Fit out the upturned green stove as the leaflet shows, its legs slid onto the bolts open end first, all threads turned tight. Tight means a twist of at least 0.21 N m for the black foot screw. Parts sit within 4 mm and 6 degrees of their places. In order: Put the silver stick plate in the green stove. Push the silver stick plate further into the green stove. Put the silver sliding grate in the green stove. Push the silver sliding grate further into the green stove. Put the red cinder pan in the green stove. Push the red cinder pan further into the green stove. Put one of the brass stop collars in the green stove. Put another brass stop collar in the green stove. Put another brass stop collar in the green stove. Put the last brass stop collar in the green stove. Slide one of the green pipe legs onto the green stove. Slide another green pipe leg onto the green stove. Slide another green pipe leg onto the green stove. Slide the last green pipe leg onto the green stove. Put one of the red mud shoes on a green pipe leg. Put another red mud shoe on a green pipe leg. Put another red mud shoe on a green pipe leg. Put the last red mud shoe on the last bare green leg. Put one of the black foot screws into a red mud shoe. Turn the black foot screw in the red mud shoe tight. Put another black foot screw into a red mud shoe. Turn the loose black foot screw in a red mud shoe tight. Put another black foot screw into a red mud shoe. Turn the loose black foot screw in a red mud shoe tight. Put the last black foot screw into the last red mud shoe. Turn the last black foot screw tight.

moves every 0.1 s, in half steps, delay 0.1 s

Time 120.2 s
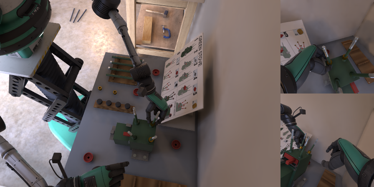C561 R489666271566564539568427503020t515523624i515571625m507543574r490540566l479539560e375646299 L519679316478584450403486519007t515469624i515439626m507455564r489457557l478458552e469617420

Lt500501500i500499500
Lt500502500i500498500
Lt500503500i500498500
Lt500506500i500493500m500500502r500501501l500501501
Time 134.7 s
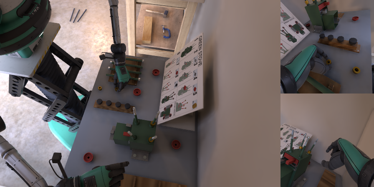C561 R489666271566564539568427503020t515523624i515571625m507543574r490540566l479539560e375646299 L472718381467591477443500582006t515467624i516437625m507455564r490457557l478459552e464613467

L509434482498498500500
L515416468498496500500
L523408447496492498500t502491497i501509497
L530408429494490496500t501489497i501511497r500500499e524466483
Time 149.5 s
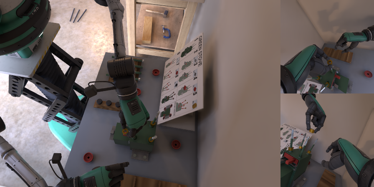C561 R489666271566564539568427503020t515523624i515571625m507543574r490540566l479539560e375646299 L494649296481598488443499582005t516469624i517441625m507455563r490457556l478458551e473594406

Lt502491497i500509497l500500499
Lt502493498i501507498
Li501508498
L502502502l501500500
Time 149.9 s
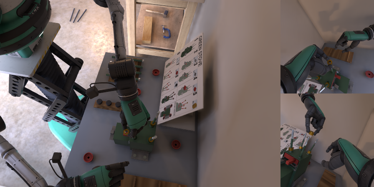C561 R489666271566564539568427503020t515523624i515571625m507543574r490540566l479539560e375646299 L494650296482598487442500582006t516470624i516440626m507455563r490457556l478458551e473594406

L504504504t500492498
L504506506
L504508506
L504510504
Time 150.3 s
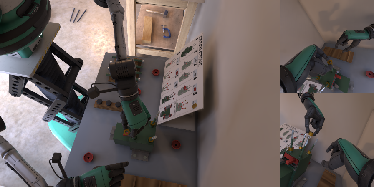C561 R489666271566564539568427503020t515523624i515571625m507543574r490540566l479539560e375646299 L495651297482598487442500582006t516469624i516440626m507455563r490457556l478458551e473595406

L506510504
L504508504
L502508502
L500508500
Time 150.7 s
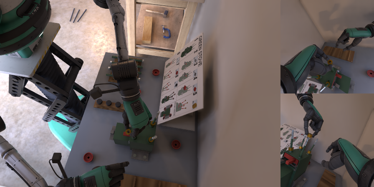C561 R489666271566564539568427503020t515523624i515571625m507543574r490540566l479539560e375646299 L496653298482598487442500582006t516469624i516440626m507455563r490457556l478458551e473596407

L500508500
hold
hold
hold
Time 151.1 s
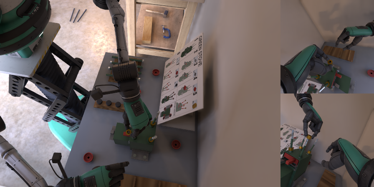C561 R489666271566564539568427503020t515523624i515571625m507543574r490540566l479539560e375646299 L496654298482598487442500582006t516469624i516440626m507455563r490457556l478458551e473596407

L502504502
L502514502
L504526504
L506536506e492532498
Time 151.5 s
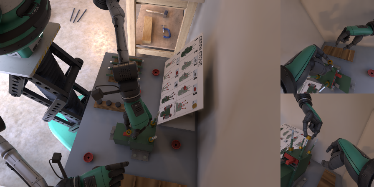C561 R489666271566564539568427503020t515523624i515571625m507543574r490540566l479539560e375646299 L496657298482598487442500582006t516469624i516441626m507455563r490457556l478458551e473598407

L508548508e488538498
L510558508
L510560508
L508560508t499492498i501509497
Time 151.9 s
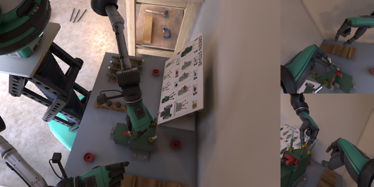C561 R489666271566564538568427503020t515523624i515571625m507543574r490540566l479539560e375646299 L498668299482597487442500582006t516469624i516441626m507455563r490457556l478458551e470605406

L506550506t499493498i501508497
L506540506
L504526504
L502514502
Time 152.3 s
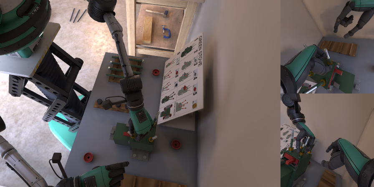C561 R489666271566564539568427503020t515523624i515571625m507543574r490540566l479539560e375646299 L500678301482597487442500582006t515469624i516441625m507455563r490457556l478458551e467610404

L502506502t501493498
hold
L500500500502500500500t501492498
Ll500500501
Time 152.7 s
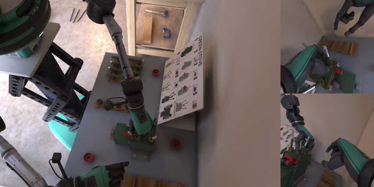C561 R489666271566564539568427503020t515523624i515571625m507543574r490540566l479539560e375646299 L500679301482598487442500582006t516470624i516441625m507455563r490457556l478458551e466610403

hold
Lt500494499i501506499
Lt500498500i500502500l500500499
Lt500501500i500499500
Lt500501500
Lt500502499i500498499
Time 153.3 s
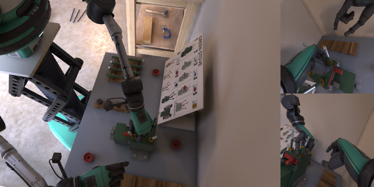C561 R489666271566564539568427503020t515523624i515571625m507543574r490540566l479539560e375646299 L500679301482598488442500582008t515471624i516440626m507455563r490457556l478458550e466610403

Lt500502500i500498500l501500500
Lt500506500i499492500m500500502r500501502l501500501
Li499491500m500499504l501501503
Lm500500505r500502506l501502506
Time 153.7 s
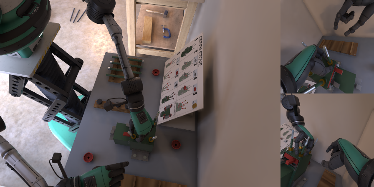C561 R489666271566564539568427503020t515523624i515571625m507543574r490540566l479539560e375646299 L500679301482598488442500582017t515476624i515433625m507455565r490458557l478459551e466610403

Lt500501500m500501506r500501504l500501504
Lm500501504l500501502
Lr500500502l500500502
Lm499500502
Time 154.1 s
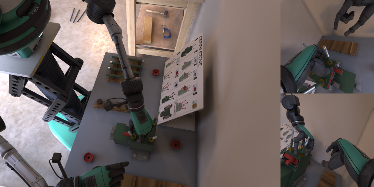C561 R489666271566564539568427503020t515523624i515571625m507543574r490540566l479539560e375646299 L500679301482598488442500582019t515477624i515429625m506456571r490459563l478460557e466610403

Lr500500502
Lm500500502r500500502l500500502
L500498502m500500502r500500502
L502484504m500500502r500500502
L506468504m500500502l501500501
L508454506r500501501
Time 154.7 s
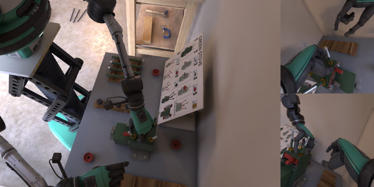C561 R489666271566564539568427503020t515523624i515571625m507543574r490540566l479539560e375646299 L501674301482598488442500582019t515477624i515429625m506456574r490459565l478460559e468609405

L510446508m500500501l501501501
L510440508e521470517
L508444510e521470519
L491464528e523482541
